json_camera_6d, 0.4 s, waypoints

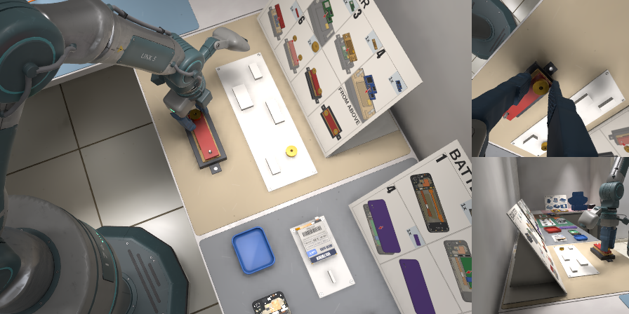R -83 -111 1079, 9 26 96, 59 -79 16, 35. Camera 1033, -2 -34 -94
{"arm": {"position": [-0.083, -0.111, 1.079], "rotation": [-0.800, -0.555, 0.228, 0.593, -0.790, 0.157], "gripper": 0.035}}

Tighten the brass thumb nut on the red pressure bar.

{"arm": {"position": [-0.096, -0.114, 1.081], "rotation": [-0.968, 0.241, -0.064, -0.249, -0.942, 0.226], "gripper": 0.035}}
